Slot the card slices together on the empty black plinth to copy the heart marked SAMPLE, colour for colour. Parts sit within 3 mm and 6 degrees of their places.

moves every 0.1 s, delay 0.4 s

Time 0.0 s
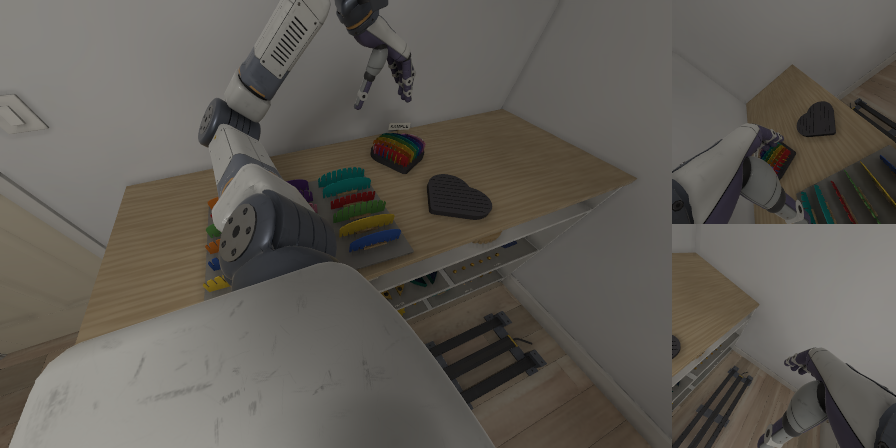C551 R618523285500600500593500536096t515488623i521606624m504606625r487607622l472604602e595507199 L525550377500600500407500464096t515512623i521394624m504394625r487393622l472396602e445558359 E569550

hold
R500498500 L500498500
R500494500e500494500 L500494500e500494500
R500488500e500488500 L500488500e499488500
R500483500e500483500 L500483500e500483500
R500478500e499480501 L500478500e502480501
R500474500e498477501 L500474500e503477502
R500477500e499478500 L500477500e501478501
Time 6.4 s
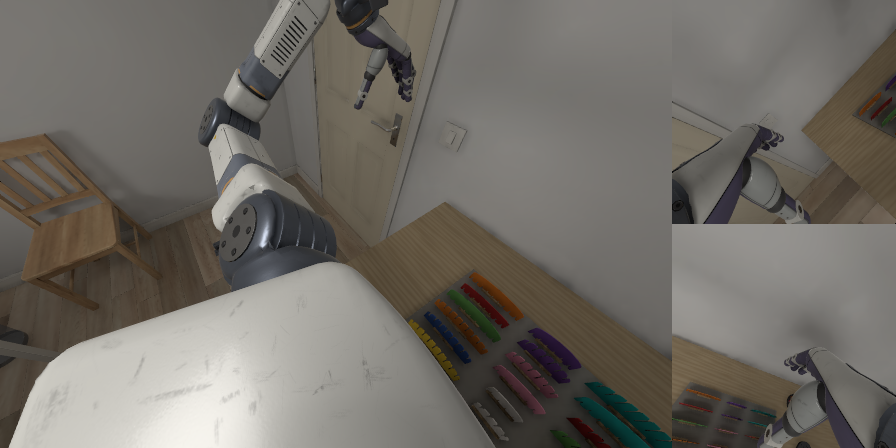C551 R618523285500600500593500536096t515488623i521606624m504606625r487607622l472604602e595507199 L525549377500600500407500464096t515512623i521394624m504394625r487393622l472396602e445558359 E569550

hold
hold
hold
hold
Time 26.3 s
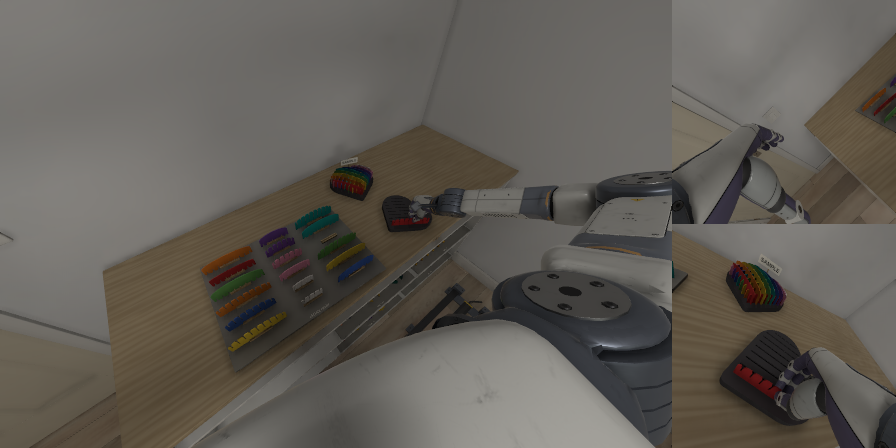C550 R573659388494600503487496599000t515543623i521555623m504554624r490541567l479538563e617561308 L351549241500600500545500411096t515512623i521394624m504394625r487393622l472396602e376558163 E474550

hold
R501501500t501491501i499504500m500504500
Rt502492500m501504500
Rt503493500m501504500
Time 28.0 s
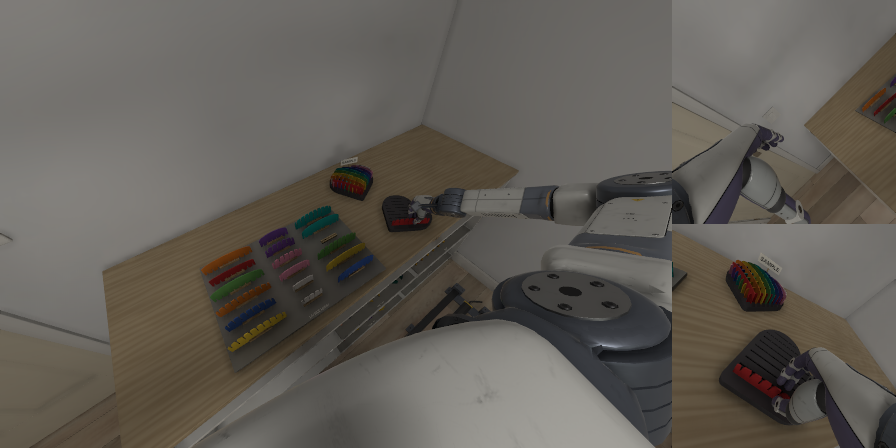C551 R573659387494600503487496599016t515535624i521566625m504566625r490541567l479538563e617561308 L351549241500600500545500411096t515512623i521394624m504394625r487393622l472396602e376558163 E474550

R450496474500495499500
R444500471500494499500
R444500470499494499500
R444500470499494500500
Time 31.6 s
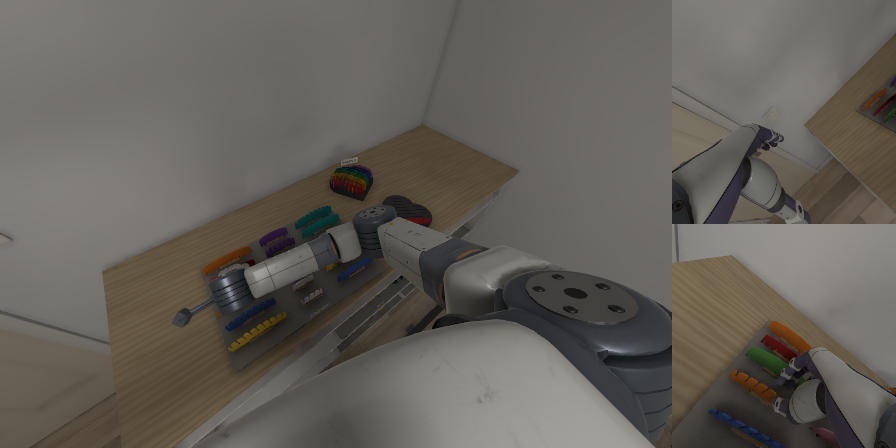C550 R432654312500600499442501582016t515535624i521566625m504566625r490541567l479538563e523599325 L351549241500600500545500411096t515512623i521394624m504394625r487393622l472396602e376558163 E474550

hold
R500500500t501508499i500496501m500496501
Ri501492498
Ri501491498m499496501
Rt500503499i500492497m500495499
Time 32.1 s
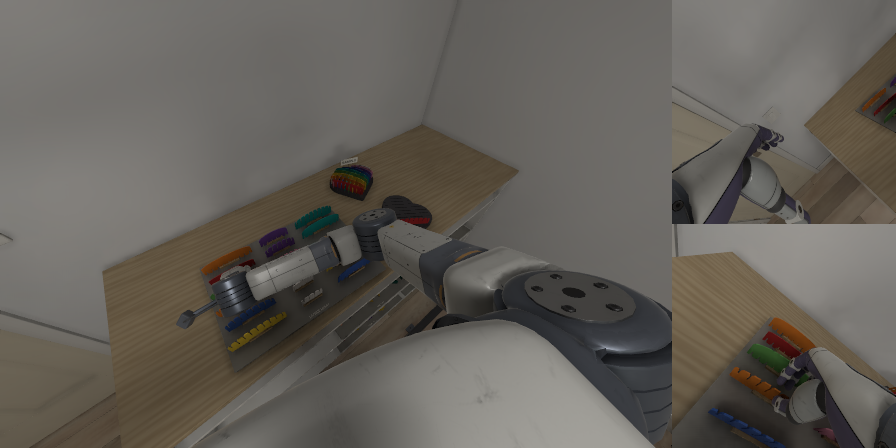C550 R431656312500600499443501582016t515535624i521566625m504566625r490541567l479538563e523600324 L351549241500600500545500411096t515512623i521394624m504394625r487393622l472396602e376558163 E474550

Rt499503499i499493498m500494499
Rt499504498i499493497m500494498
Rt499505498i499492497m500494499
Rt500507498i500492497m500495499
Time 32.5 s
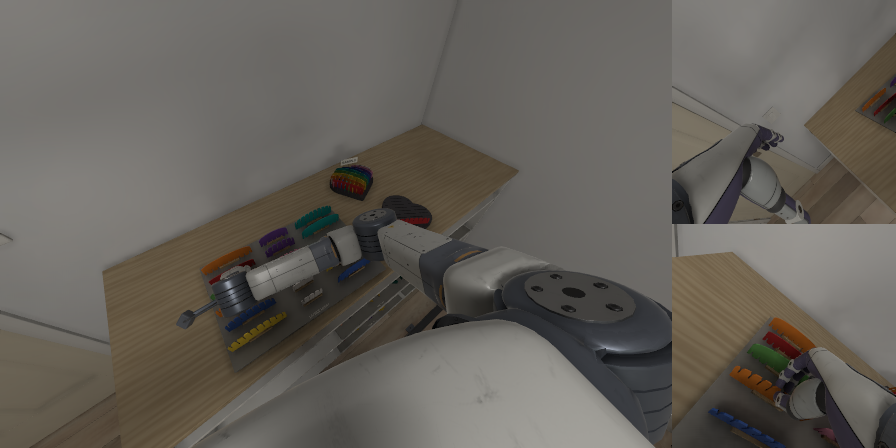C550 R431656312500600499442501582002t516542624i522557624m504561626r490541567l479538563e523600324 L351549241500600500545500411096t515512623i521394624m504394625r487393622l472396602e376558163 E474550

Rt500509497i500492496m501495498
Rt501511496i500492496m501493497
Rt502513495m501492496
Rt502514495m500492496
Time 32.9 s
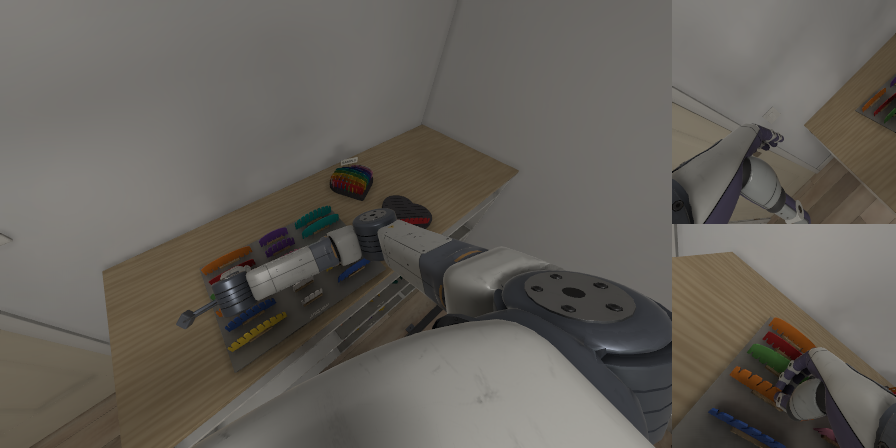C550 R432656312500600499443501582000t515541624i521554623m504555625r490541567l479538563e523600324 L351549241500600500545500411096t515512623i521394624m504394625r487393622l472396602e376558163 E474550

hold
R500499500
R500493500
R501485500
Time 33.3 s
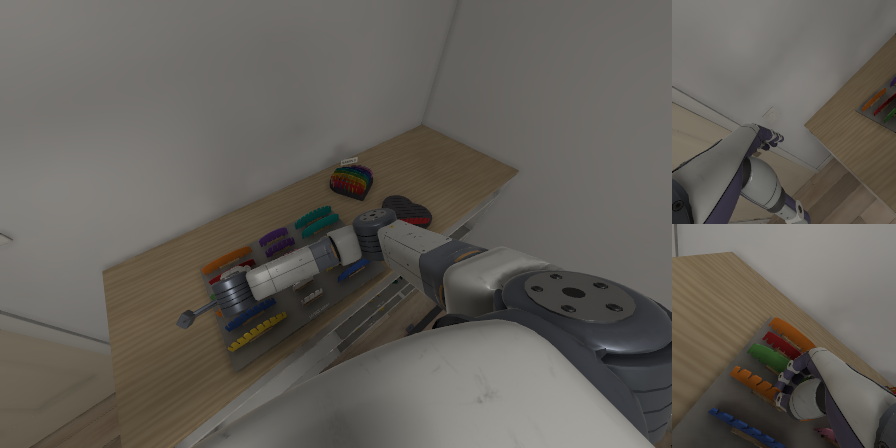C550 R432656312500600499443501582000t516541624i522554622m504553624r490541567l479538563e523600324 L351549241500600500545500411096t515512623i521394624m504394625r487393622l472396602e376558163 E474550

R504474502e502488509
R510468506500501500500e506485512
R526473515500504500500e522487515
R542482524500505499500e539489517
R551491529499505499500e549491515
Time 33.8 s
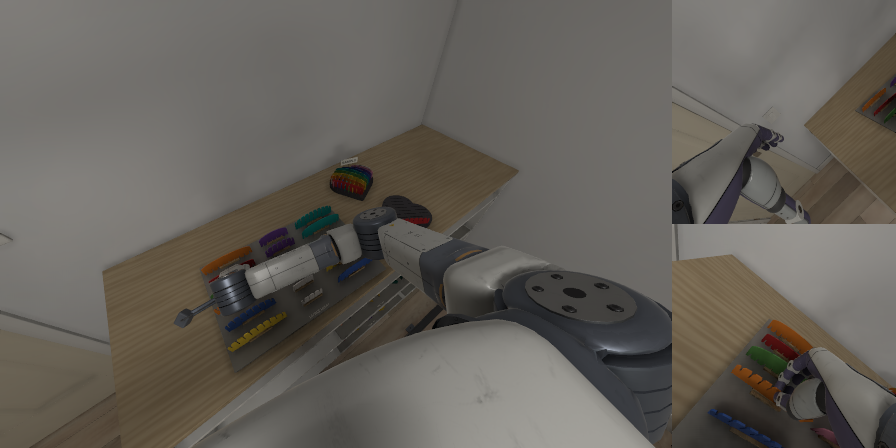C550 R432652312500600499442501582000t516541624i522554622m504553624r490541567l479538563e523597326 L351549241500600500545500411096t515512623i521394624m504394625r487393622l472396602e376558163 E474550

R554497530499505499500e554491511
R554500531499506498500e556490507
R553500531499506498500e555488503
R552500530499506499500e555486500
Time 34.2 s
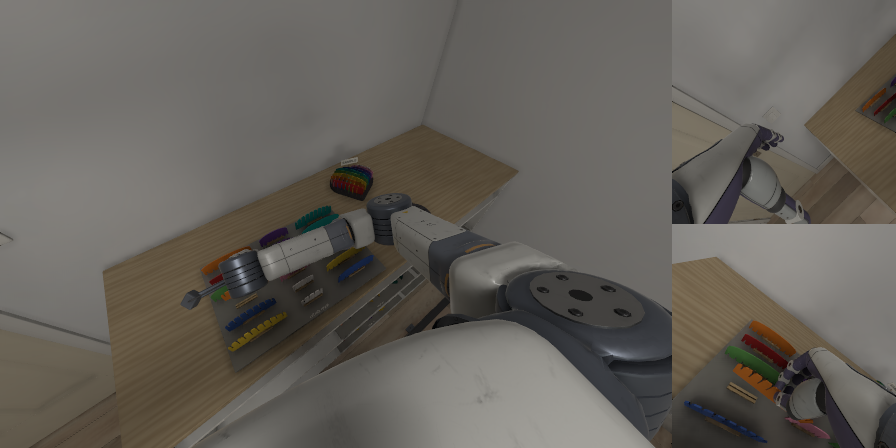C550 R445641320500600500447500585000t516541624i522554622m504553624r490541567l479538563e538592333 L351549241500600500545500411096t515512623i521394624m504394625r487393622l472396602e376558163 E474550

R553500529500505499500
R554499530500505498500
R553500530499506498500
R553499531499506499500e548478487
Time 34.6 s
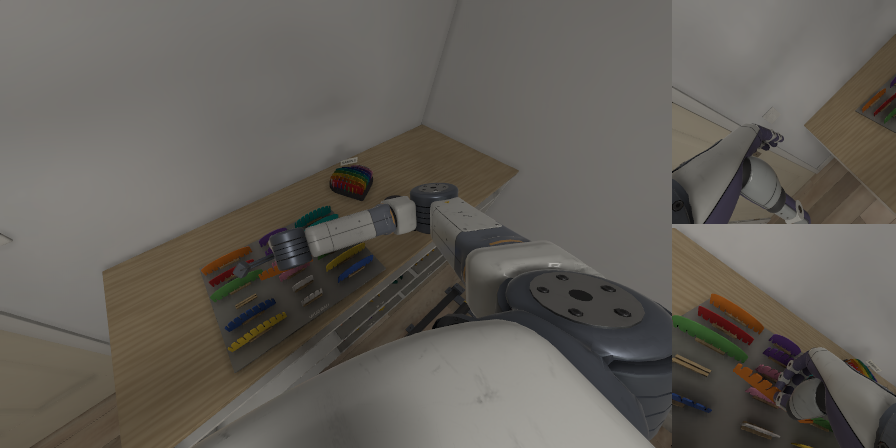C550 R469641333502600498455503589000t516541624i522554622m504553624r490541567l479538563e563587335 L351549241500600500545500411096t515512623i521394624m504394625r487393622l472396602e376558163 E474550

R553499531499505499500e546475485
R554499531500506499500
R553500529500506499500
R553500530499506499500
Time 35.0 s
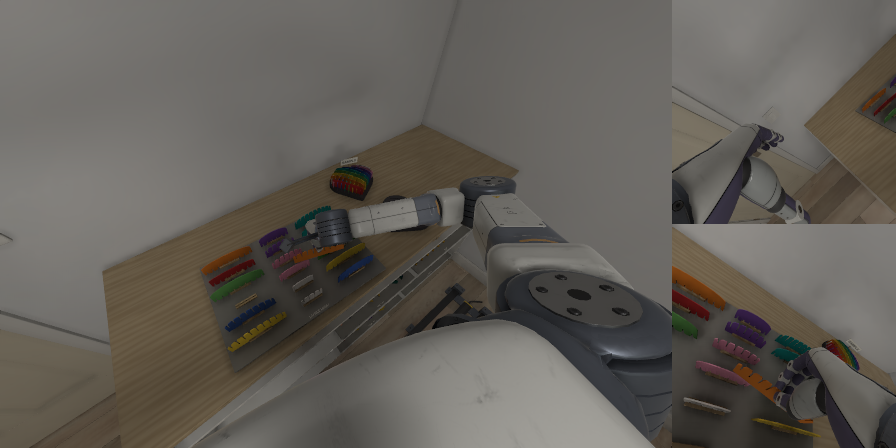C551 R492641346504600497462504592000t516541624i522554622m504553624r490541567l479538563e585579330 L351549241500600500545500411096t515512623i521394624m504394625r487393622l472396602e376558163 E474550

R553499531499505499500
R554500531500505499500
R554500531500506499500
R554499530500506499500
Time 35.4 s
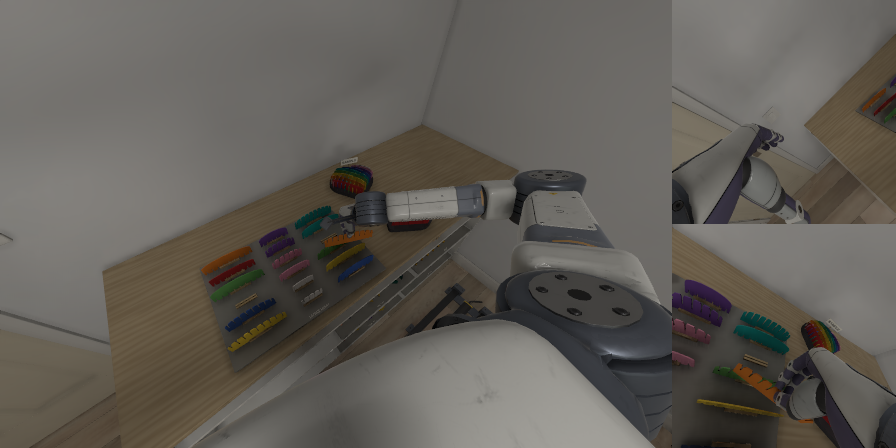C550 R515641360505600496470505595000t516541624i522554622m504553624r490541567l479538563e602570322 L351549241500600500545500411096t515512623i521394624m504394625r487393622l472396602e376558163 E474550

R553499530500506499500
R553499530500506499500
R552500530499505499500
R547500527499505499500
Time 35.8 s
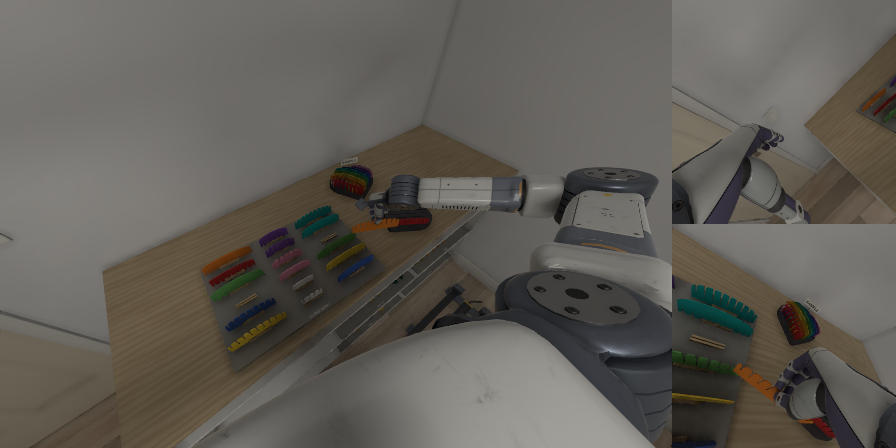C550 R539640373506600495478506597000t516541624i522554622m504553624r490541567l479538563e612563313 L351549241500600500545500411096t515512623i521394624m504394625r487393622l472396602e376558163 E474550

R542500524500505499500
R532499518
R522499512500502499500
R511500506
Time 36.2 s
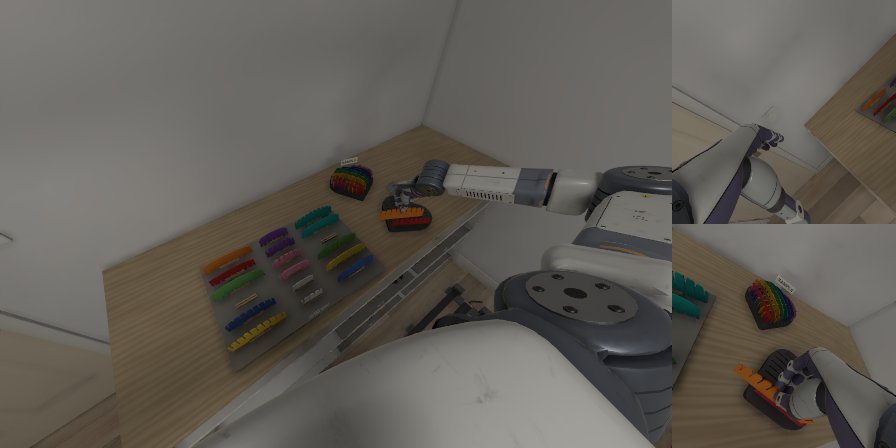C550 R562640386506600493486508599000t516541624i522554622m504553624r490541567l479538563e616560309 L351549241500600500545500411096t515512623i521394624m504394625r487393622l472396602e376558163 E474550

hold
hold
hold
hold
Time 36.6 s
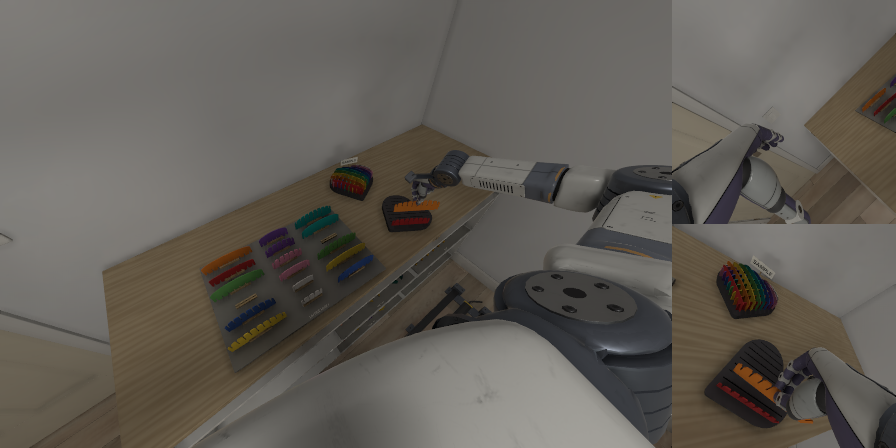C550 R574640393507599492491508599000t516541624i522554622m504553624r490541567l479538563e617559308 L351549241500600500545500411096t515512623i521394624m504394625r487393622l472396602e376558163 E474550

R500511499498496498500
R500523499495493496500e492505510
R501526500496494495500
R501522501499498496500
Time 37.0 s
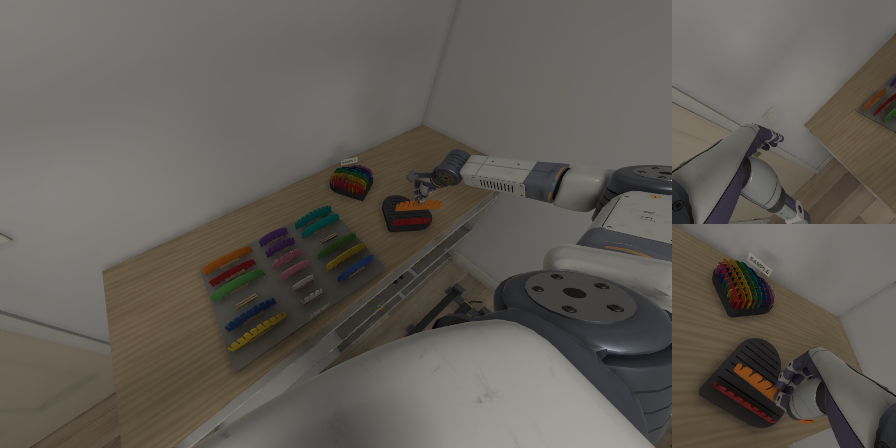C550 R574640393507599493491508599000t516541624i522554622m504553624r490541567l479538563e617559308 L351549241500600500545500411096t515512623i521394624m504394625r487393622l472396602e376558163 E474550

R501514499
R500504499
hold
hold
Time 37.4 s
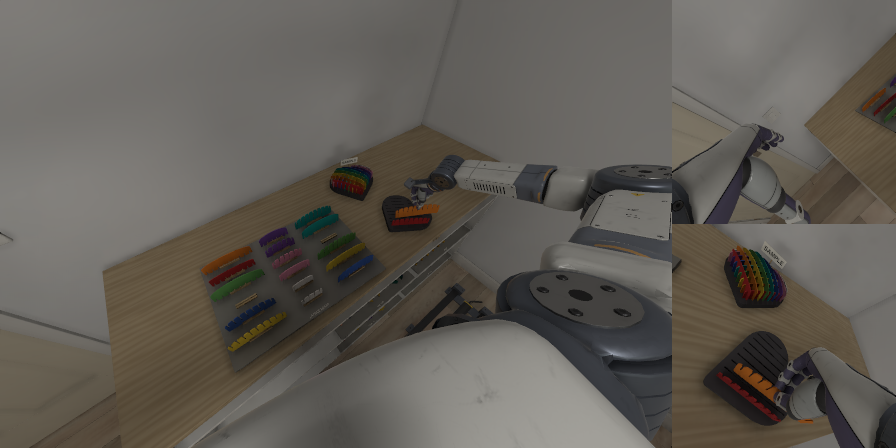C551 R575649393514598489484513598000t516541624i522554622m504553624r490541567l479538563e613562312 L351549241500600500545500411096t515512623i521394624m504394625r487393622l472396602e376558163 E474550

hold
R500503501
R500505501
R499504501
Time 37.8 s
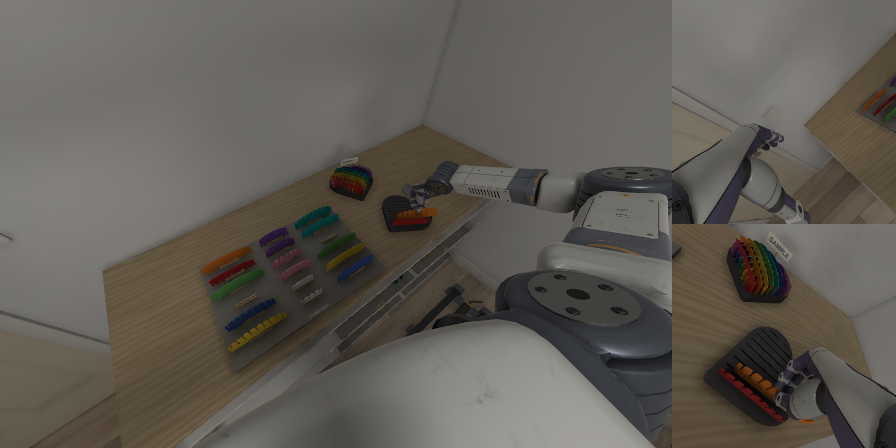C550 R575651393514598489485513598000t516541624i522554622m504553624r490541567l479538563e613563313 L351549241500600500545500411096t515512623i521394624m504394625r487393622l472396602e376558163 E474550

R498502501
R497501501
R496500501501499500500
R496500501502499500500
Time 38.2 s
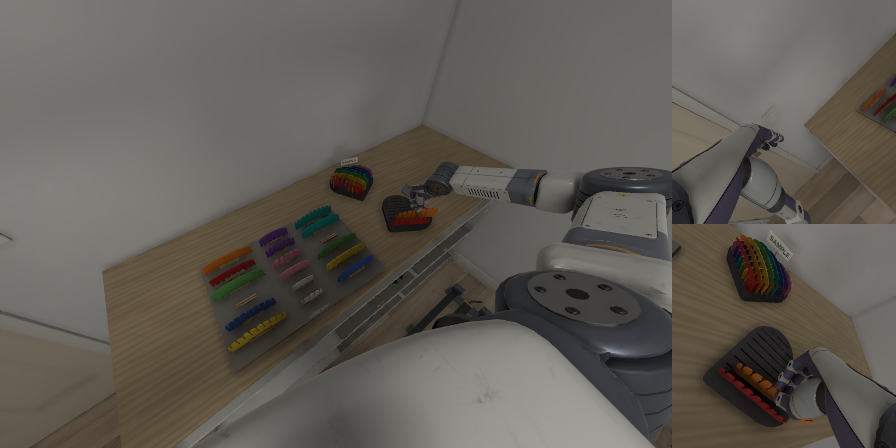C551 R575652393514598489485514598000t516541624i522554622m504553624r490541567l479538563e613563313 L351549241500600500545500411096t515512623i521394624m504394625r487393622l472396602e376558163 E474550

R496500500502500500500
R496500499502500500500
R496500499503500500500
R496501499503500501500
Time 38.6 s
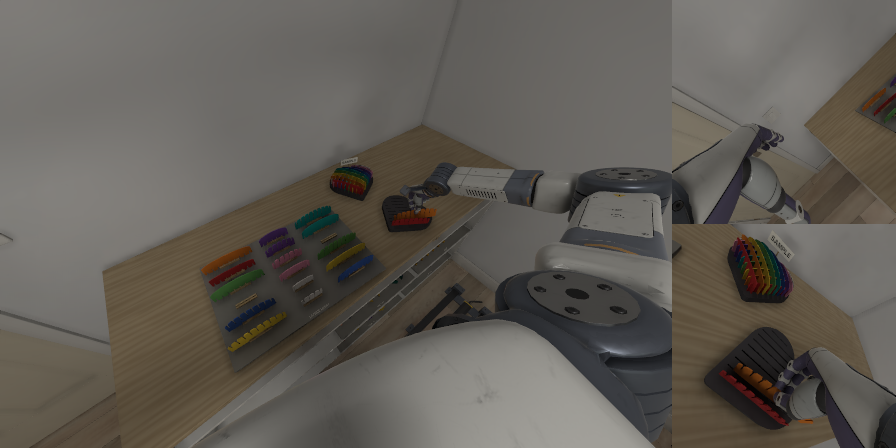C551 R574653393515598490484513598000t516541624i522554622m504553624r490541567l479538563e612564313 L351549241500600500545500411096t515512623i521394624m504394625r487393622l472396602e376558163 E474550

R496501497503500502500
R497502497502499503500
R498502498501500503500
R500503499499500504500
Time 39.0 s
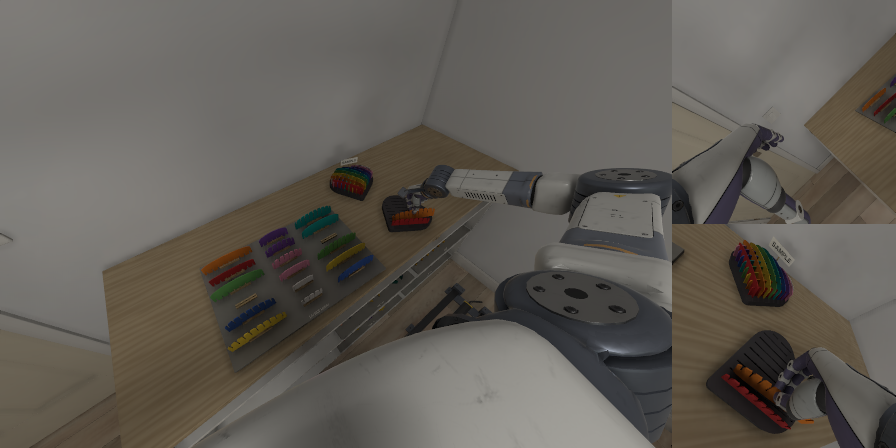C550 R572653393514599493484509598000t516541624i522554622m504553624r490541567l479538563e612564313 L351549241500600500545500411096t515512623i521394624m504394625r487393622l472396602e376558163 E474550

R501504500499500506500
R502505500499500506500
R502504500500500505500
R499499500500500499500
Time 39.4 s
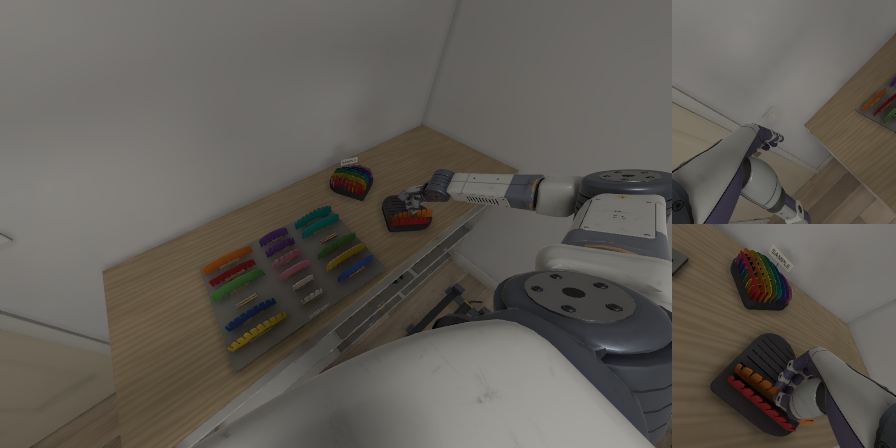C550 R571654392509599495483506598000t516541624i522554622m504553624r490541567l479538563e613563312 L351549241500600500545500411096t515512623i521394624m504394625r487393622l472396602e376558163 E474550

hold
hold
hold
hold
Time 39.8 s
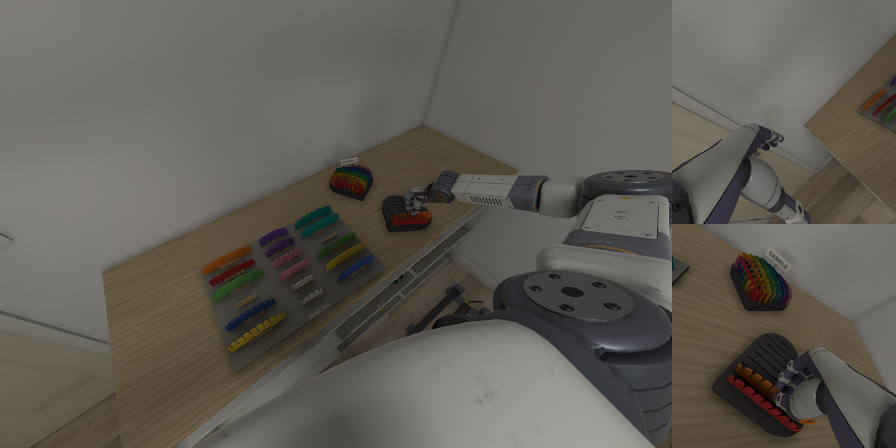C550 R571655392505600495483506598000t516541624i522554622m504553624r490541567l479538563e614563311 L351549241500600500545500411096t515512623i521394624m504394625r487393622l472396602e376558163 E474550

hold
R500501500
R502502500500500502500
R503503500500500504500
R503504500500500504500
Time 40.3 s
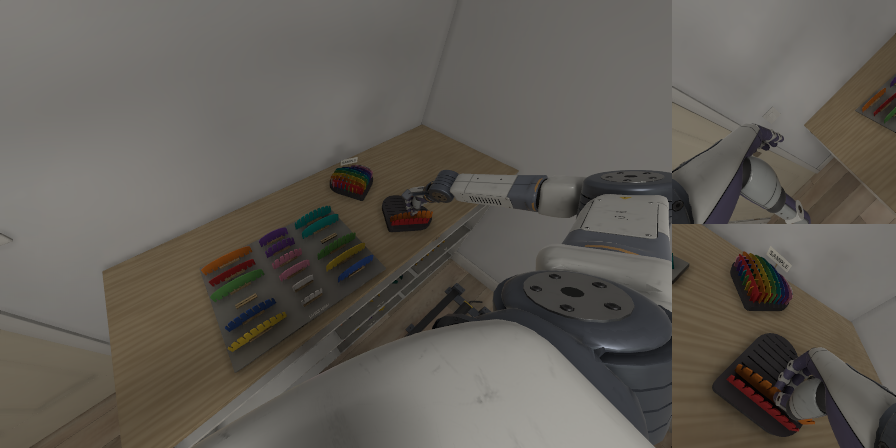C550 R571654392506600495483506598000t516541624i522554622m504553624r490541567l479538563e614563312 L351549241500600500545500411096t515512623i521394624m504394625r487393622l472396602e376558163 E474550

R502503501
R502502501499500501500
R501502501
R501502501
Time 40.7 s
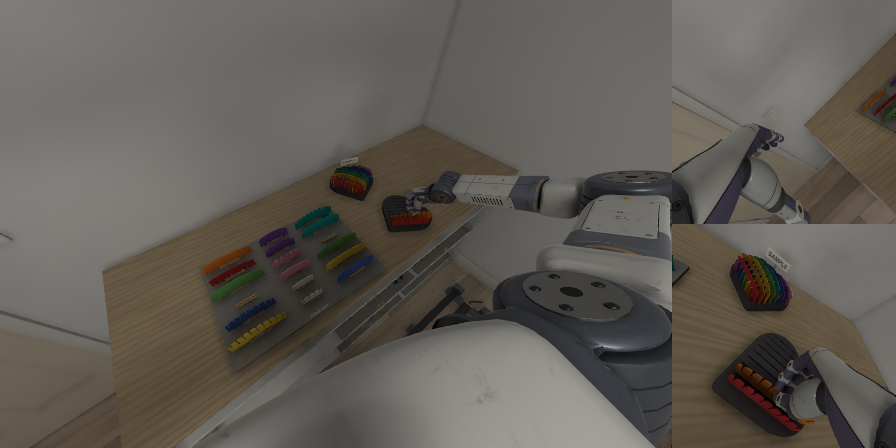C550 R572656392501600495483506598000t516541624i522554622m504553624r490541567l479538563e614563311 L351549241500600500545500411096t515512623i521394624m504394625r487393622l472396602e376558163 E474550

R500502500
R500503500
R500504500
R500500500
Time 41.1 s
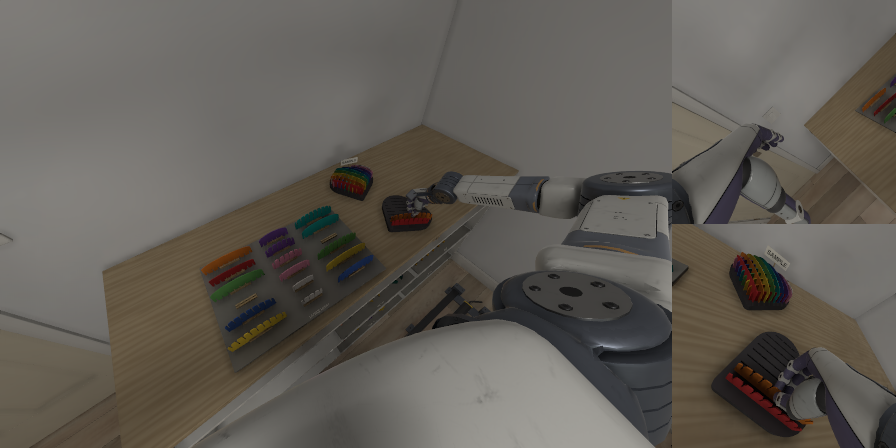C550 R573656392501600494483506598000t516541624i522554622m504553624r490541567l479538563e614564312 L351549241500600500545500411096t515512623i521394624m504394625r487393622l472396602e376558163 E474550

hold
hold
hold
hold
hold
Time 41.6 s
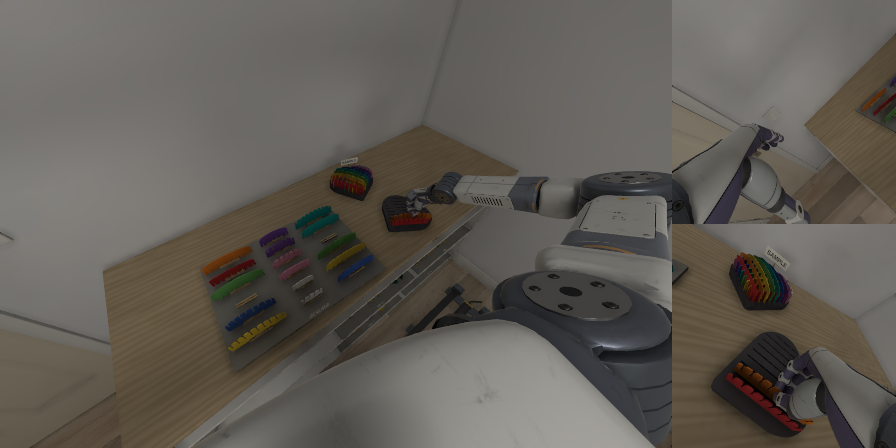C550 R572656392501600494483506598000t516541624i522554622m504553624r490541567l479538563e614564312 L351549241500600500545500411096t515512623i521394624m504394625r487393622l472396602e376558163 E474550

R501501500t499492501i500504500m500504500
Rt499492500i499504500
Rt500493500i499504500m501504500
Rt500494500i499504500m501504500
